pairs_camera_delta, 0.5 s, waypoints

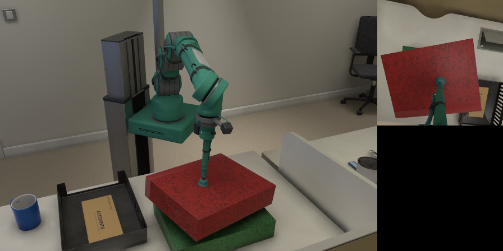R 46 180 1053, -4 91 42, -77 24 -59, 0. Camera 824, -1 -89 -45

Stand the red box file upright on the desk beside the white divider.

position x=+43 y=-60 z=-3 rotation rx=-7.8 ry=-30.7 rz=-10.2
